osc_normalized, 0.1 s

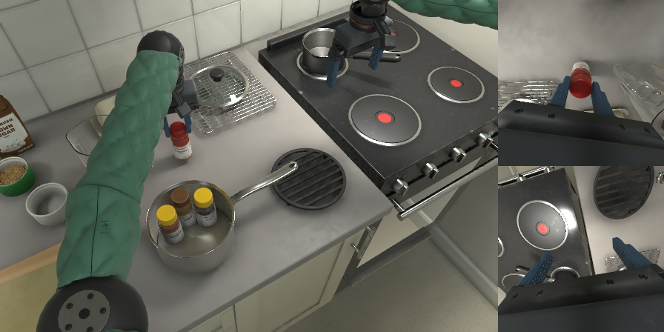R 869 -180 213, 0 0 -100, 0 100 0, 110. L 1008 198 107, 0 0 -100, 26 97 0, 38. Camera 385 364 780, 53 -30 -79, -50 -86 -1

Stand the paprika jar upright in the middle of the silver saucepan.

[0.000, 0.000, 0.000, 0.000, 0.000, 0.000, -1.00, -0.003, 0.000, 0.097, 0.001, 0.000, 0.013, 0.49]
